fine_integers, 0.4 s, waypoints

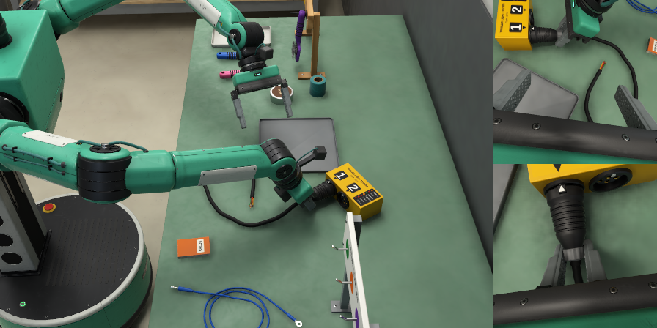R 806 -316 19, 39 20 -90, 47 -88 0, 23. L 718 -165 166, 20 -68 -71, -96 -28 0, 110. Camera 654 -1264 1075, 1 72 -70, 100 -4 -3
80640,-31574,1894,-28764,-7208,-6589,2284,71789,-16452,16620,20337,-15344,8399,11000

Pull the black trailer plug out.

79876,-31494,1835,-28795,-7094,-6580,0,71792,-16456,16617,20337,-15343,8398,11000
